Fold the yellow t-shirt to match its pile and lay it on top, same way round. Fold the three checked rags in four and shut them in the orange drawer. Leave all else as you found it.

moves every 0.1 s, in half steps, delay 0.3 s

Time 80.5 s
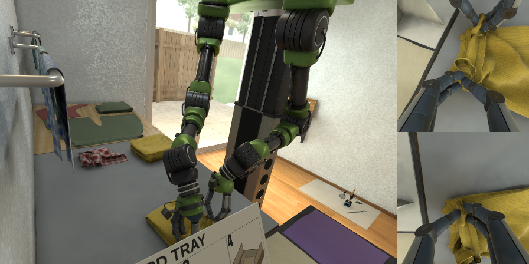C521 R501625367495600495433500574002t500489644i512508647m488508647e502549466 L524625389487586450419520556000t500505645i512494647m488493645e608555465

Rt500487501i500513500m500512500 Lt500515501i500486501m500488501
Rt500496500i500505500m500504500 Lt500507500i500493500m500495500
Lt500500499i500499500
Rt500504499i500498500m500498500 Lt500499500m500501500
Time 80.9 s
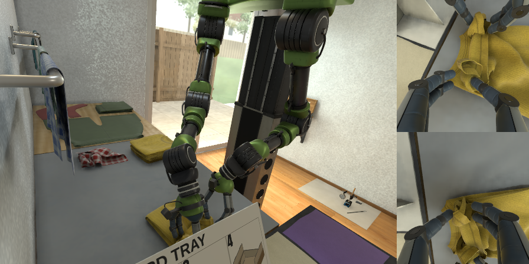C521 R501625367495600495433500574041t500470645i512528646m488528646e502549466 L524625389487586450419520555039t500529646i512473646m488472646e608555465

Rt500508498i500495499m500495499
Rt500511497i500492498m500492498
Rt500498501i500501501m500501501
Ri500503501m500503501
hold
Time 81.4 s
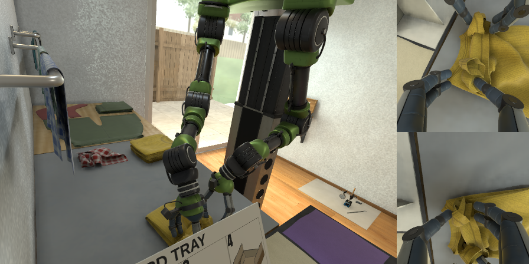C521 R501625367495600495433500574032t500476644i512525645m488525646e502549466 L524625389487586450419520555040t500529645i512472647m488472646e608555465

R501488503 L501488503
R501470503 L501472503
R501456503 L499456502
R501448503 L498448503
